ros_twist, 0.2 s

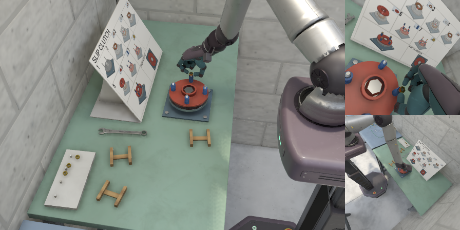R 418 -392 950, 0 0 -100, 96 -27 0, 9, tips 18 29 106, 18 64 108, 7 43 73, -10 40 64, -22 40 57. Base. Camera 308 679 1875, 11 -68 -73, -99 -16 0

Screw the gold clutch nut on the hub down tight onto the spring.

twist: {linear: {x: 0.000, y: 0.000, z: 0.000}, angular: {x: 0.00, y: 0.00, z: 0.00}}
gripper: {position: 0.009}
thumb: {thumb_x: 0.000, thumb_y: 0.000, thumb_z: 0.000}
index: {index_x: 0.000, index_y: 0.000, index_z: 0.000}
middle: {middle_x: 0.000, middle_y: -0.001, middle_z: 0.005}
ring: {ring_x: 0.000, ring_y: 0.000, ring_z: 0.011}
little: {little_x: 0.003, little_y: -0.003, little_z: 0.005}
cmd_vel: {linear: {x: 0.000, y: 0.000}, angular: {z: 0.00}}
